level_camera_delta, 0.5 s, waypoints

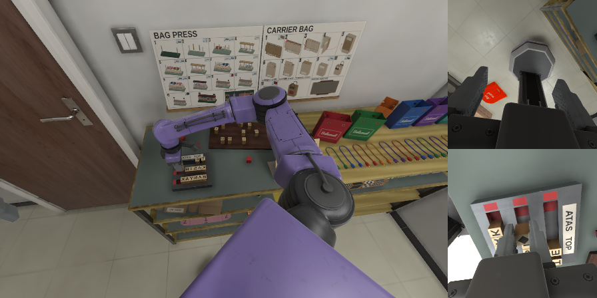R -190 605 397, 0 100 0, -13 0 99, 21. L -394 285 57, 0 100 0, 69 0 72, 94. Head -46 51. Camera 691, 0 78 63, 100 0 0

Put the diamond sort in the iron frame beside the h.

R499517500500500500479 L500500500500499500500
